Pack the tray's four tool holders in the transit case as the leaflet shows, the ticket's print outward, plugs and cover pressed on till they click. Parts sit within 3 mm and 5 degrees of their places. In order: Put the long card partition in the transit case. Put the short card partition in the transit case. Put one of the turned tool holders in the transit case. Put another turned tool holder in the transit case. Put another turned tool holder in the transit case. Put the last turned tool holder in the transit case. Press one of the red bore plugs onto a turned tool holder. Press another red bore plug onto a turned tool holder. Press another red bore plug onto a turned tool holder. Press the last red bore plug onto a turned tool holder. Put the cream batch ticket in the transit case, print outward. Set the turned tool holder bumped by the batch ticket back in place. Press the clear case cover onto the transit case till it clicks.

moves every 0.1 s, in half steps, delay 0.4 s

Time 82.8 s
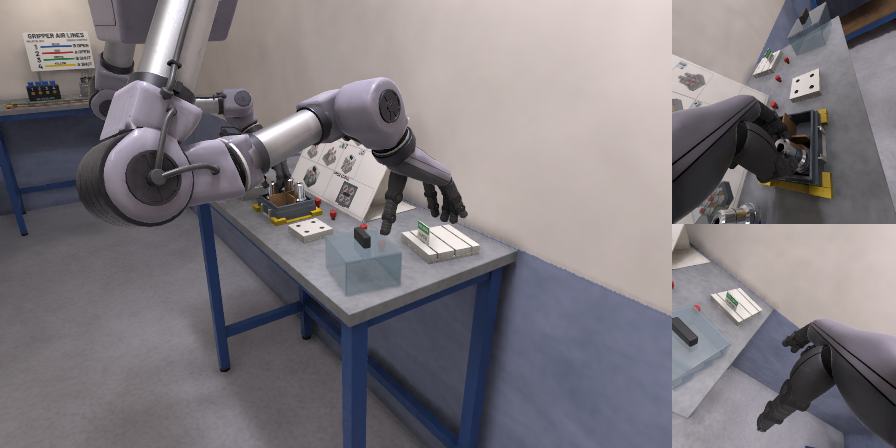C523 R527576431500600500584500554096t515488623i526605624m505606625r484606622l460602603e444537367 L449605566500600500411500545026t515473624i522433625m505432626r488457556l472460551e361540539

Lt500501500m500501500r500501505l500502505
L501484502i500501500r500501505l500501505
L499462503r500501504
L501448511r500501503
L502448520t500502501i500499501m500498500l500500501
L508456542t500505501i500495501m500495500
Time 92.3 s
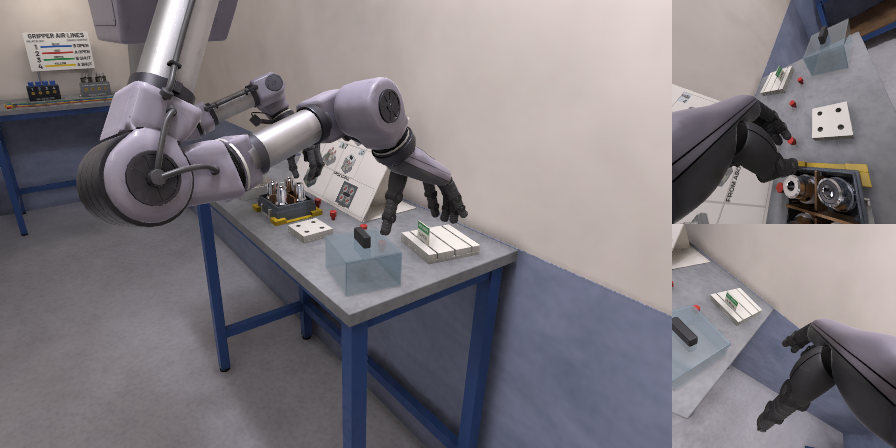C523 R527576431500600500584500554096t515488623i526605624m505606625r484606622l460602603e444537367 L475594552500600500411500546029t515475625i522430625m505430625r489460566l473462560e393555516

L508524498
hold
hold
L499510503
L500522504500498500500
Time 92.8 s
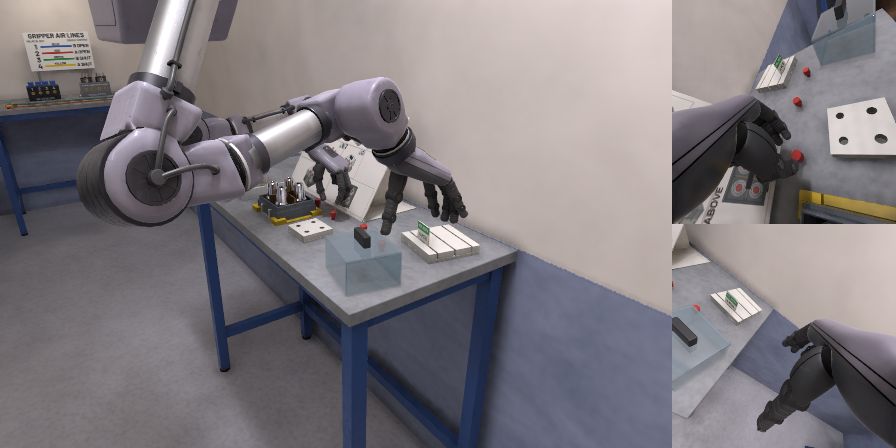C523 R527576431500600500584500554096t515488623i526605624m505606625r484606622l460602603e444537367 L491609549500600500411500546030t515476624i523430625m505431625r489460566l473462560e411556510

L500526504
L499524503t500498500i500502500m500502500
L500522500t500495500i499505500m500505500
L500520500t500495500
Lt500495500i499506500m500505500
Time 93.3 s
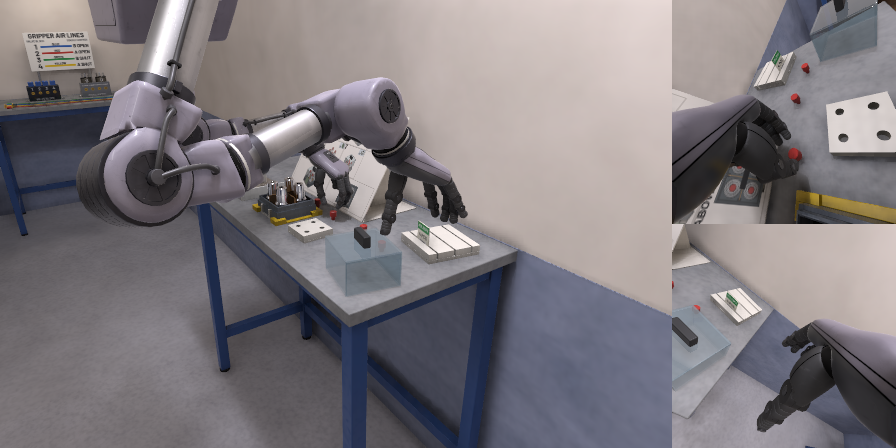C523 R527576431500600500584500554096t515488623i526605624m505606625r484606622l460602603e444537367 L491612549500600500411500546030t515476624i523430625m505431625r489460566l473462560e411556510

Lt500496500i499506500m500505500
L500500500t500496500i499506500m500505500
Lt500496500i499506500m500505500
Lt500501500i500501500m500505500
Lt501492497i500505498m500503498l500500499
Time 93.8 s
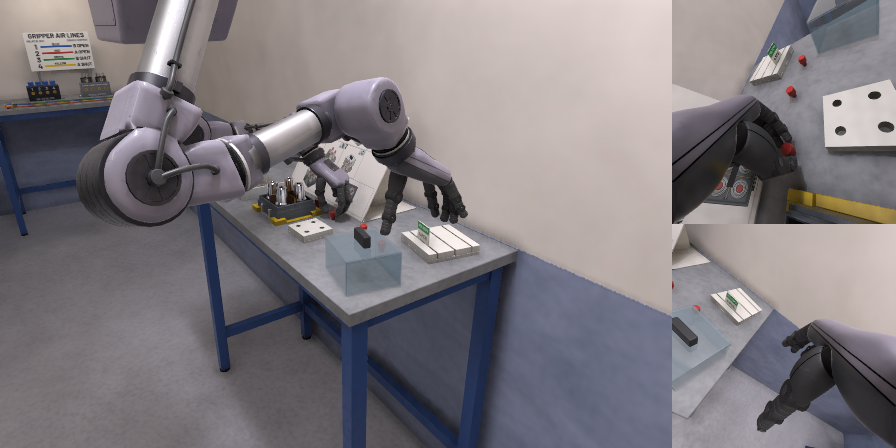C523 R527576431500600500584500554096t515488623i526605624m505606625r484606622l460602603e444537367 L491618549500600500411500545020t515471624i522435626m505436625r489460566l473462560e412556511

Lt502477491i499511495m500509495r500500497l500500498
Lt504465484i499517493m500513492l500500497
Lt504468485r500500497
Lt504469486i499517493m500515493r500500497l500500498
L498496501t504469486i499518493m500516492r500500497l500500498
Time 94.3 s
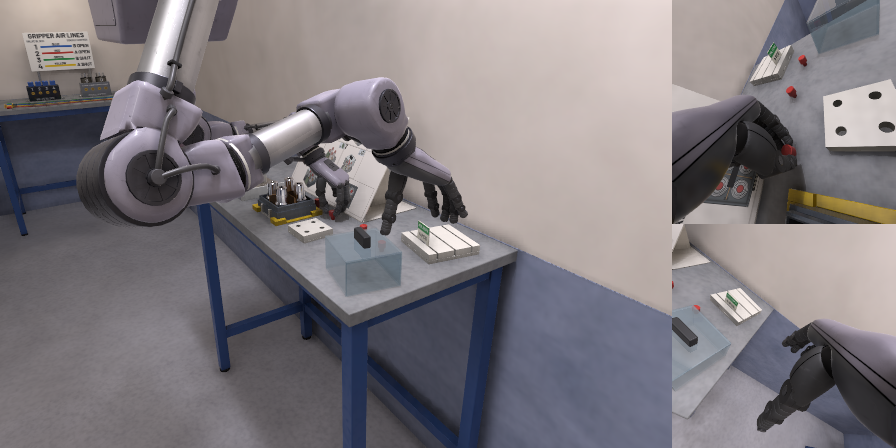C523 R527576431500600500584500554096t515488623i526605624m505606625r484606622l460602603e444537367 L492618549500600500411500545014t515470625i522440626m505441626r489460566l473462560e412556511

L494476506500502500500t504468485i498519492l500500498
L486454512500504500500r500500497l500500498
L473434525499508498500t505467484m500517491l500500498
L457422534497510499500t505466483i498520491r500499497l500499498
L448418541497512499500l500499498
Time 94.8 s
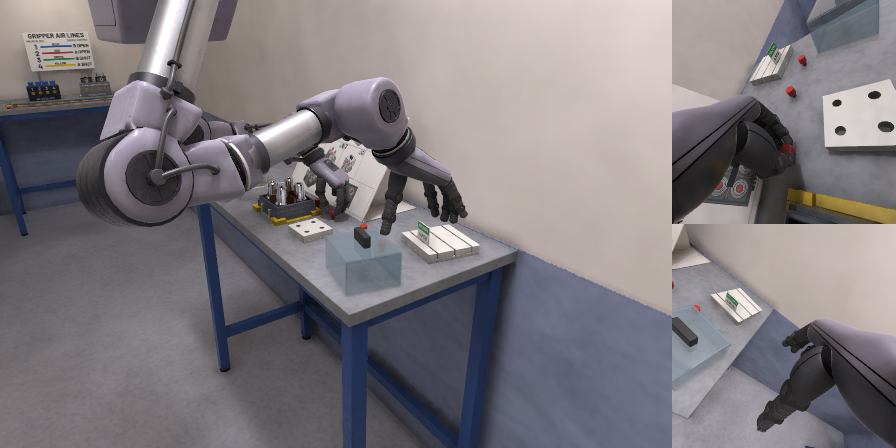C523 R527576431500600500584500554096t515488623i526605624m505606625r484606622l460602603e444537367 L491617549500600500411500545010t515466623i522441625m505441625r489460561l473462556e411556511

L445420545497514499500
L443436549496514500500r500499499l500499498
L437452552496514500500
L429476557496516500500
L426496560496518500500
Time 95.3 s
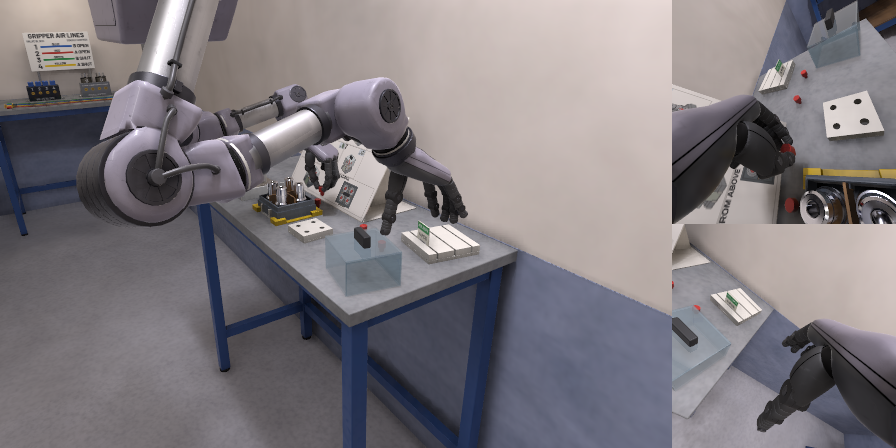C523 R527576431500600500584500554096t515488623i526605624m505606625r484606622l460602603e444537367 L484602555501600500414501551009t515465623i522441625m505441625r488459558l473462553e402555520

L439512551497516499500
L456520536497510499500
L478516517
hold
hold
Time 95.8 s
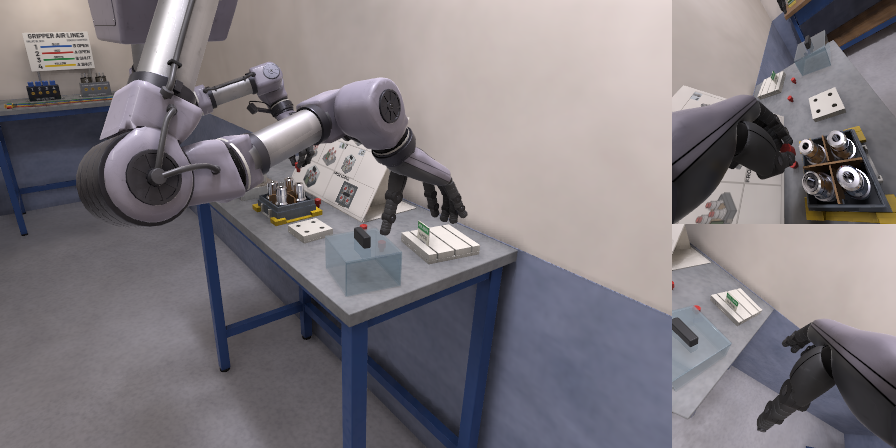C523 R527576431500600500584500554096t515488623i526605624m505606625r484606622l460602603e444537367 L466590570501600497423502564009t515465623i522441625m505441625r488458556l472461551e381545546

hold
hold
hold
L502500499500502500500
hold
hold
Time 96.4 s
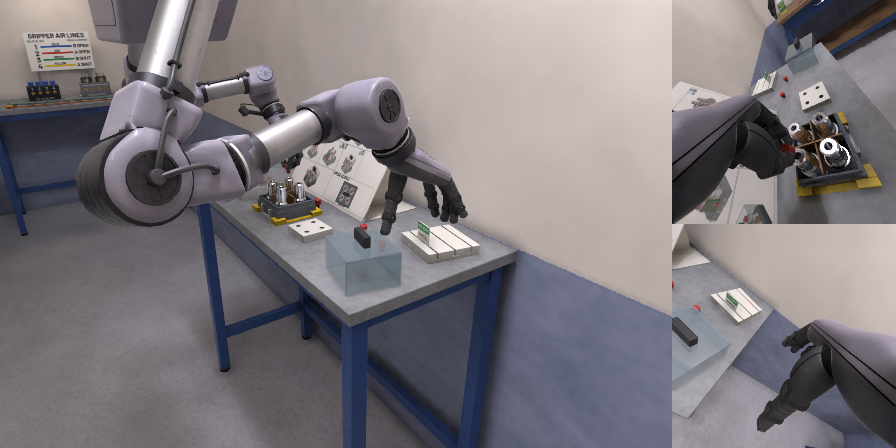C523 R527576431500600500584500554096t515488623i526605624m505606625r484606622l460602603e444537367 L460592575501600496426503567009t515465623i522441625m505441625r488458556l472461551e376541551

hold
L500504500
L500508500
L500510500
L500510500t505467484m500518490r500499499l500499500
L500510500
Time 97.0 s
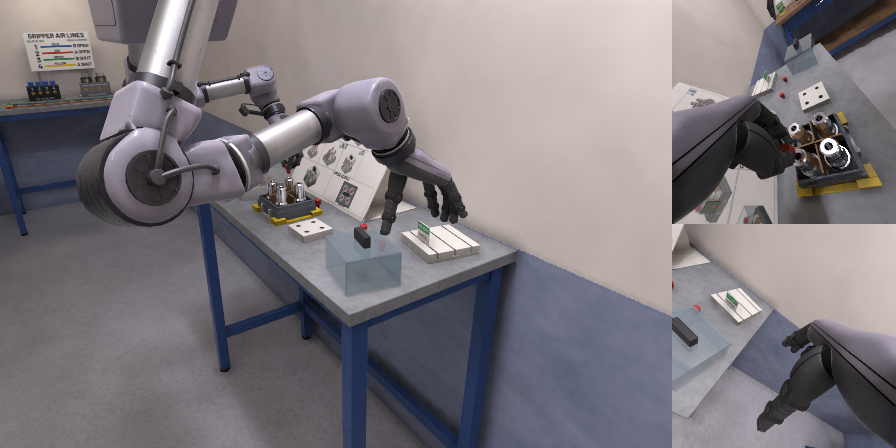C523 R527576431500600500584500554096t515488623i526605624m505606625r484606622l460602603e444537367 L460592575501600496426503567009t515465623i522441625m505441625r488458556l472461551e377541551

L500510500
L500510500
L500510500
L500510500
L500508500
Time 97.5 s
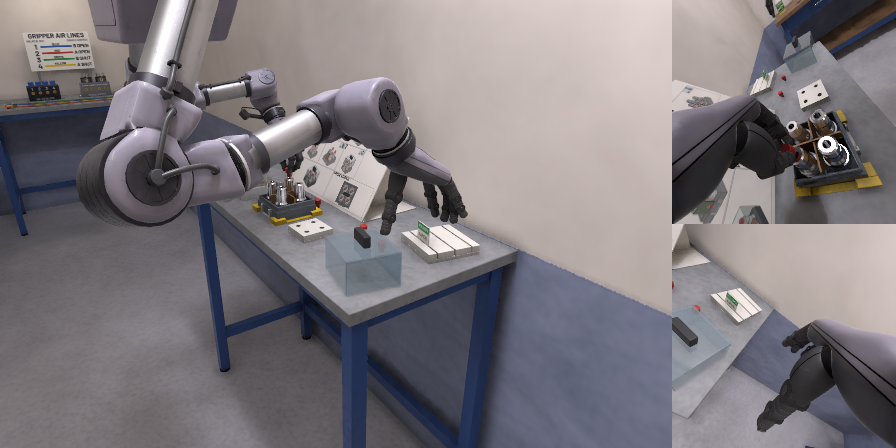C523 R527576431500600500584500554096t515488623i526605624m505606625r484606622l460602603e444537367 L460595575501600496426503567009t515465623i522441625m505441625r488457556l472460551e378542550

L500506500
hold
hold
hold
L500506500
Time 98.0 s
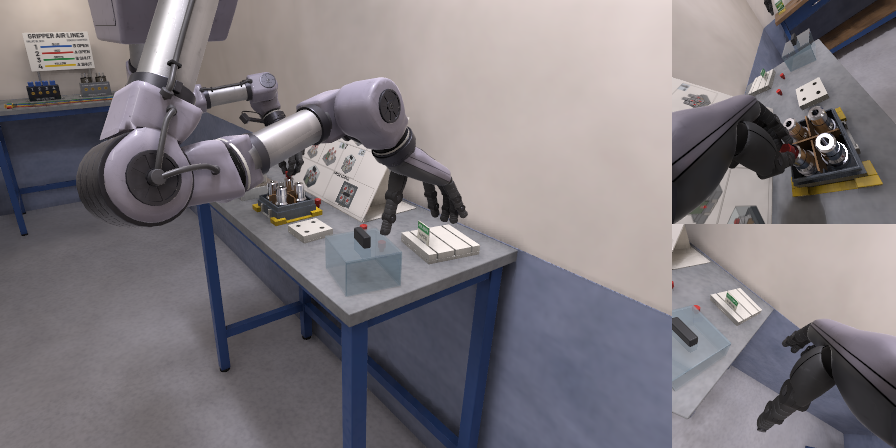C523 R527576431500600500584500554096t515488623i526605624m505606625r484606622l460602603e444537367 L460597575501600496426503567009t515465623i522441625m505441625r488457556l472460551e379543549

L499510498
L497512499
L496514498
L494518497
L494520497
Lt505466483m500517492
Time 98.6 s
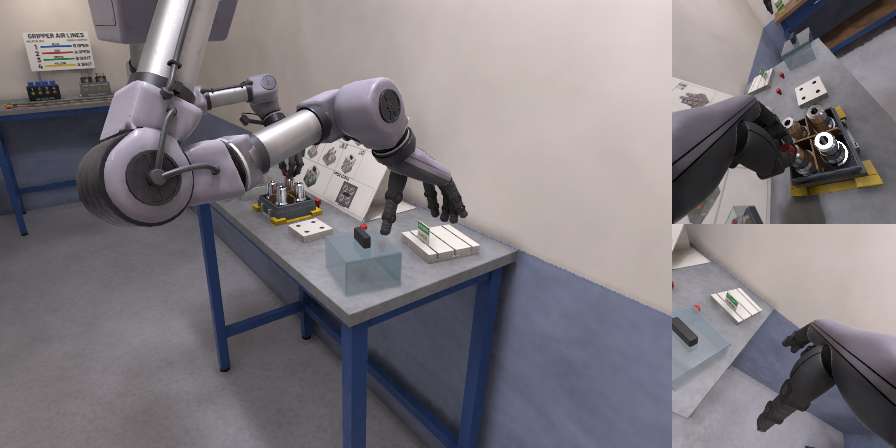C523 R527576431500600500584500554096t515488623i526605624m505606625r484606622l460602603e444537367 L460599575501600496426503567009t515465623i522441625m505441625r488457556l472460551e379543548

hold
L496514498
L497508499
L499504498
L500500500
L500500500
hold
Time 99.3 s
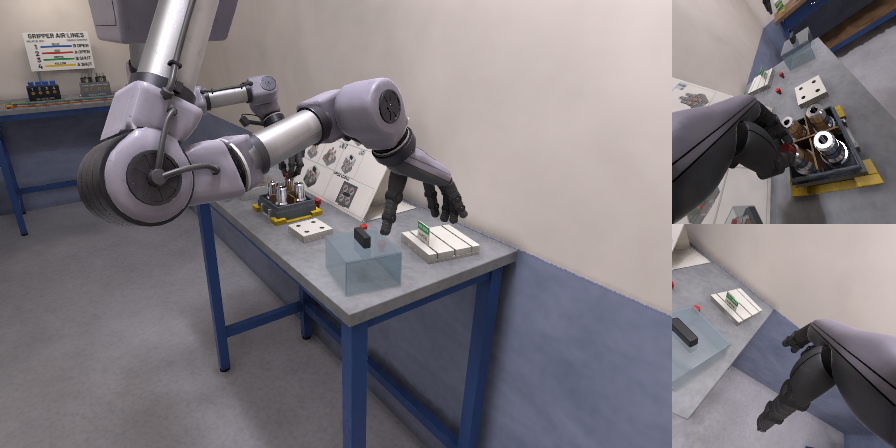C523 R527576432500600500584500554096t515488623i526605624m505606625r484606622l460602603e444537367 L460599575502600497426504568009t515465623i522441625m505441625r488457556l472460551e379544548

L500500500
hold
Lt503473488i499515494m500513493
Lt501491497i500505498m500505498
Lt500501500i500499500m500499500
hold
Lt500501500
Li500500499m500499500
Lt500502500i500498500m500497500
Lt500505500i500495500m500495500r500501503l500501502
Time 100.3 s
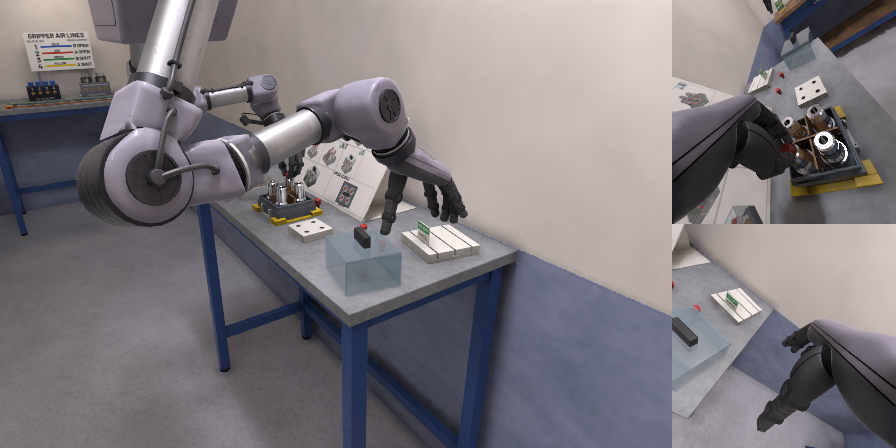C523 R527576431500600500584500554096t515488623i526605624m505606625r484606622l460602603e444537367 L460599575501600496426503567012t515466623i522439625m505440625r488457556l472460551e379544548

Lt500505501i501495500r500501505l500501504
Lt500503501i500497500m500498500r500501505l500501504
L500498500r500501505l500501505
L502480499r500501505l500501504
L506462499t500501500i500499500m500499500r500501504l500501504
L516456500t500503500i500497500m500497500r500501503l500501502
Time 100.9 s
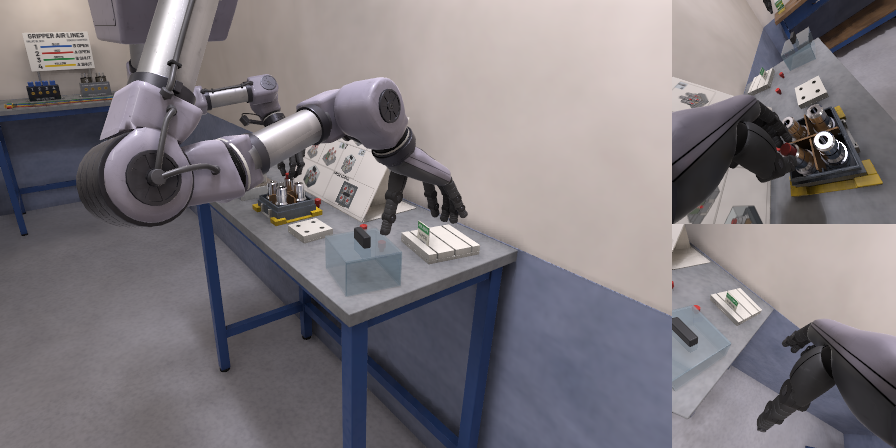C523 R527576431500600500584500554096t515488623i526605624m505606625r484606622l460602603e444537367 L460599575501600496426503567020t515470624i522436625m505435625r488458557l472460552e379544548

L529464498502500499500
L543482494503500501500
L552502491
L558528492503498501500
L552550494
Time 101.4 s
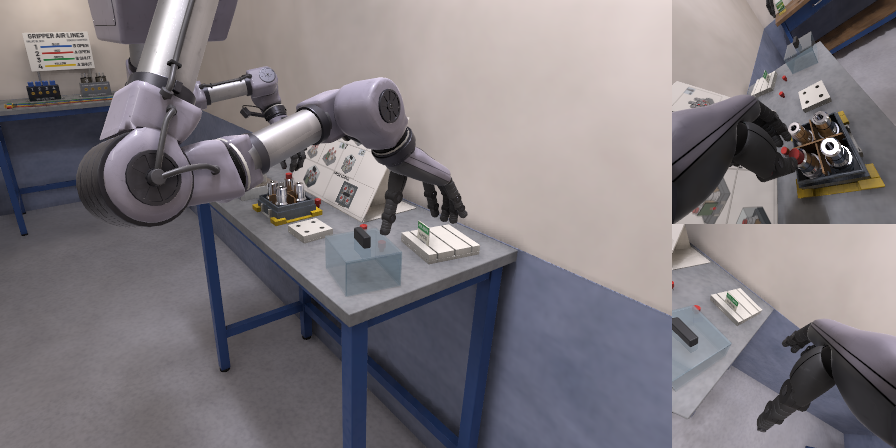C523 R527576431500600500584500554096t515488623i526605624m505606625r484606622l460602603e444537367 L462592575501600496426503567025t515473624i522433625m505433625r489459565l473462559e379542550

L543566494503500501500
L535574494
L525566495504500500500
L512548498
L505526501
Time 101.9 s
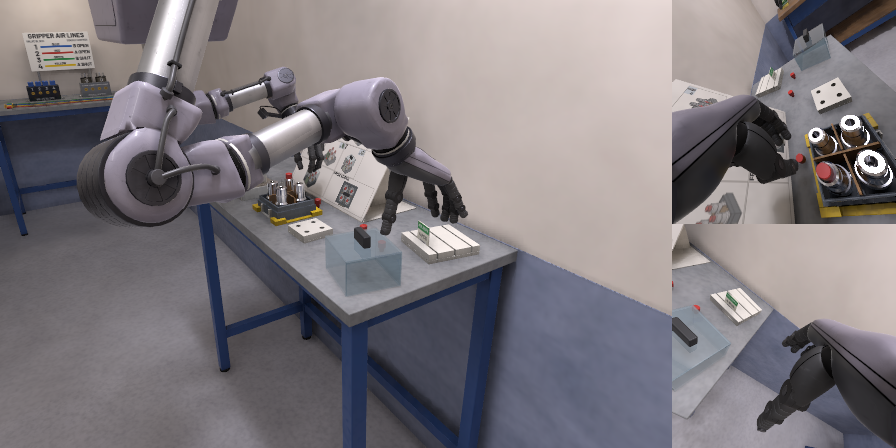C523 R527576431500600500584500554096t515488623i526605624m505606625r484606622l460602603e444537367 L474596573501600498426502567029t515475624i522431625m505431625r489460566l473462559e395549543

L501510502
hold
L499500498
L500500500
L499510503
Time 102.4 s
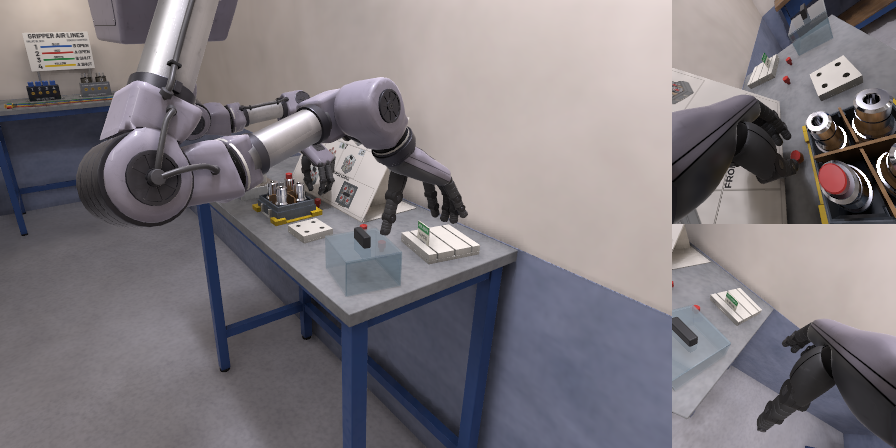C523 R527576431500600500584500554096t515488623i526605624m505606625r484606622l460602603e444537367 L480610572500600500426500567029t515475624i522431625m505431625r489460566l473462559e405552538

L499520505
L499524503
L500522500t500497500i500502500m500502500
L500522500t500494500i500505500m500505500
L500520500m500505500
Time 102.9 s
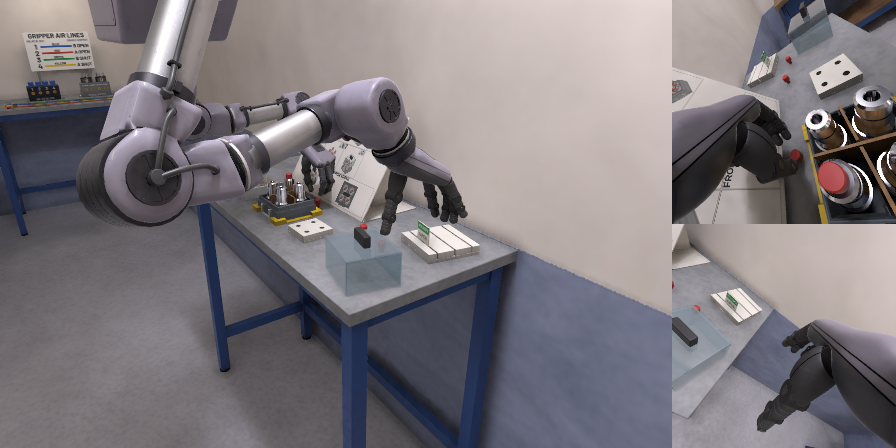C523 R527576431500600500584500554096t515488623i526605624m505606625r484606622l460602603e444537367 L480611573500600500426500567029t515475624i522431625m505431625r489460566l473462559e406552538

L500512500t500495500i500505500m500505500
Lt500496500i500505500m500505500
Lt500496500i500505500m500505500
Lt500495500i499505500m500505500
Lt500499500i500502500m500501500
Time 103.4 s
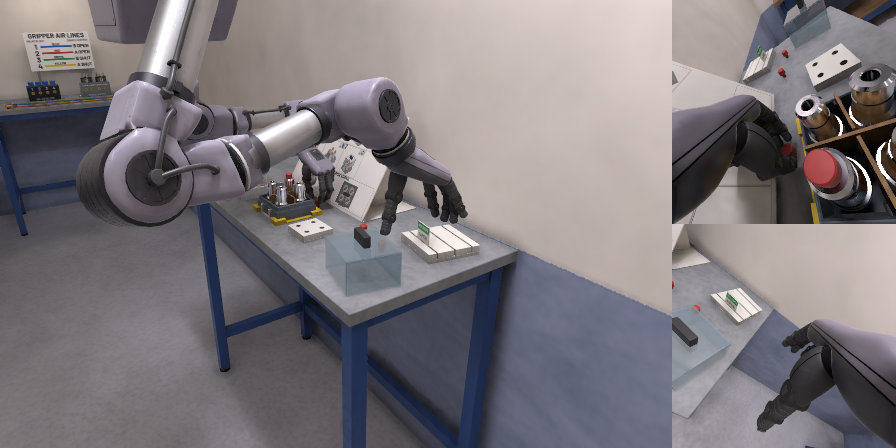C523 R527576431500600500584500554096t515488623i526605624m505606625r484606622l460602603e444537367 L480617573500600500426500567023t515472625i522434625m505434625r489460566l473462559e407552537

Lt502485495i499507498m500507497r500500499l500500499
Lt504471487i499514494m500513493r500500497l500500497
Lt505462480i498519491m500518490
Lt505464481i498520491r500500497
Li498522491m500519490r500500497l500500498
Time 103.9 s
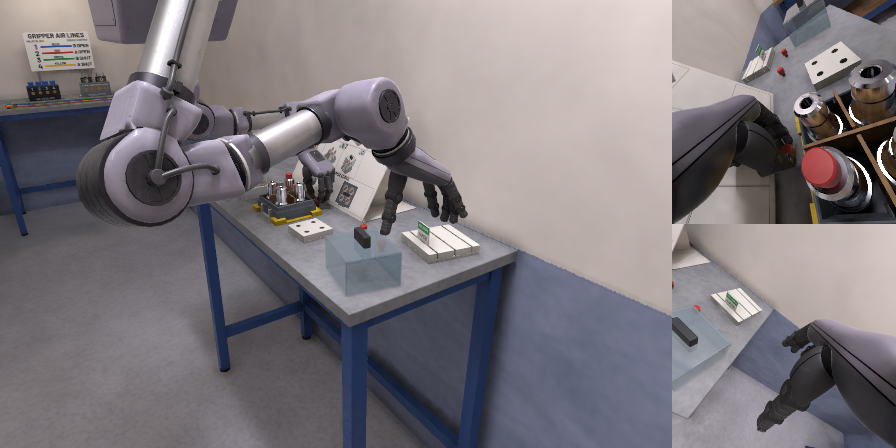C523 R527576431500600500584500554096t515488623i526605624m505606625r484606622l460602603e444537367 L480618573500600500426500567013t515468625i522439626m505440626r489460566l473462559e408552537

L500496500t505466483l500500498
L497480499r500500497l500500498
L496460498r500499497l500499498
L490438494498500501500
L484424488r500499498l500499498
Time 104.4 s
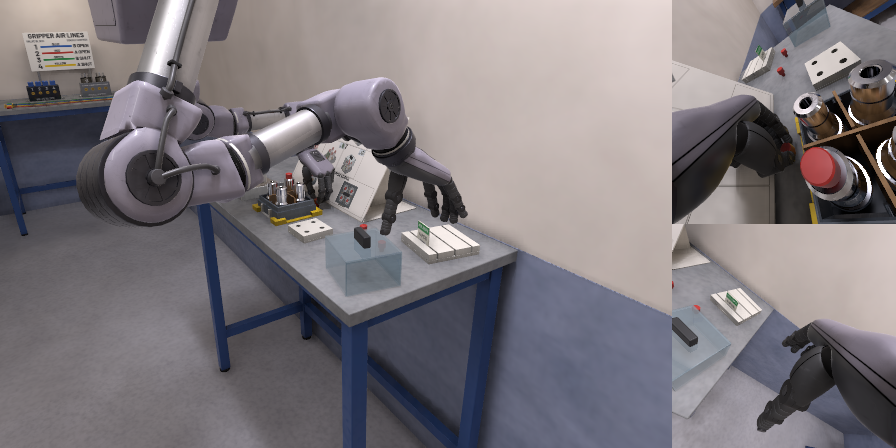C523 R527576431500600500584500554096t515488623i526605624m505606625r484606622l460602603e444537367 L480618573500600500426500567009t515464623i522439625m505440625r489460562l473462556e408552537

L478420482497500499500
L474424478496502500500r500499498l500499498
L469438474496502500500
L466460473495500499500
L466486473495500499500
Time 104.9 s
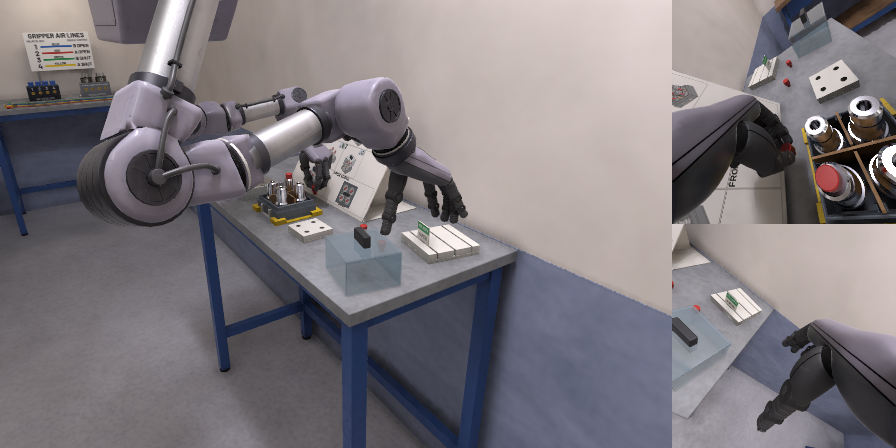C523 R527576431500600500584500554096t515488623i526605624m505606625r484606622l460602603e444537367 L478605571500600500426500567009t515464624i522439626m505440625r488459558l473461553e401552538

L471502477
L485506486
hold
L500500500
hold
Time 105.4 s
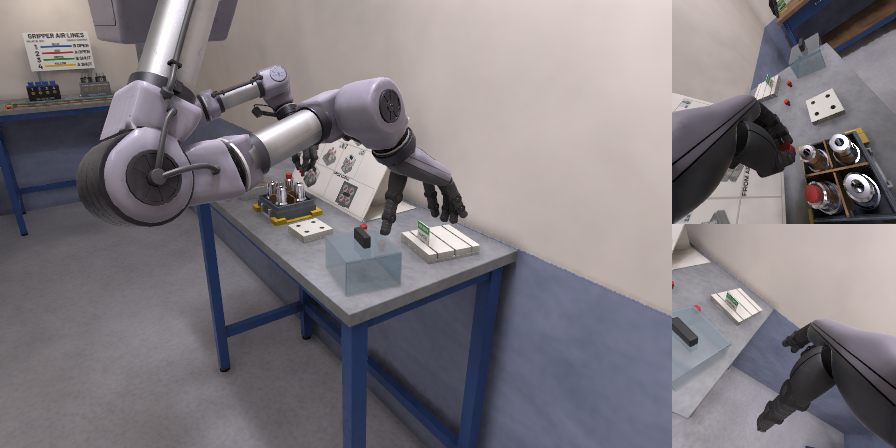C523 R527576431500600500584500554096t515488623i526605624m505606625r484606622l460602603e444537367 L470592565501600497426503567009t515464624i522439626m505440625r488458556l472461551e388549540

L500502500498500501500
L500506500
L500508500
L498510501
L498510501
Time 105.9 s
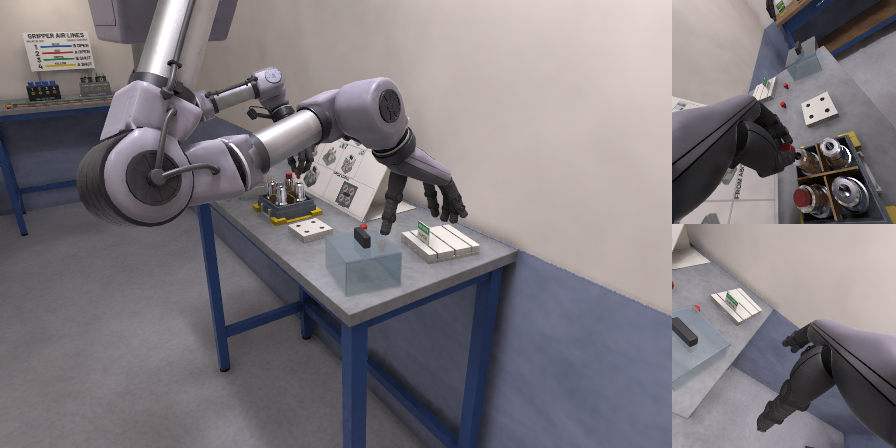C523 R527576431500600500584500554096t515488623i526605624m505606625r484606622l460602603e444537367 L468592563501600497426503567009t515464624i522439626m505440625r488458556l472461551e385549539

L500510500
L500510500
L500510500
L500510500
L500510500
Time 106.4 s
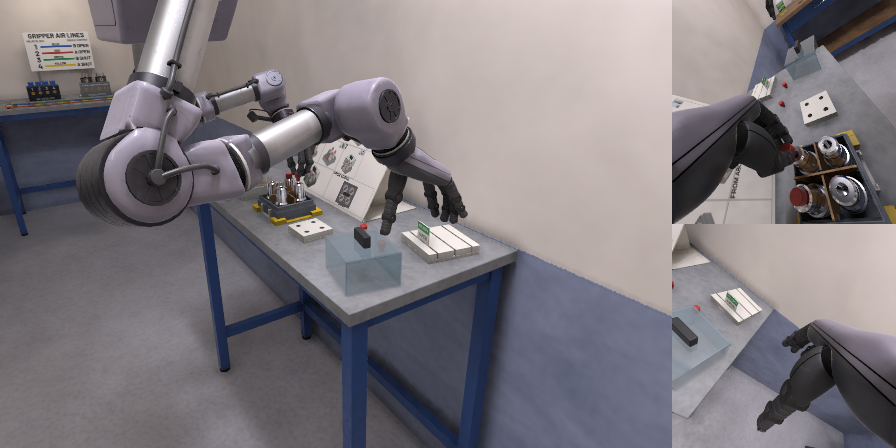C523 R527576431500600500584500554096t515488623i526605624m505606625r484606622l460602603e444537367 L468595563501600496426503567009t515464624i522439626m505440625r488458556l472461551e385549538

L500510500
hold
hold
hold
L499504498
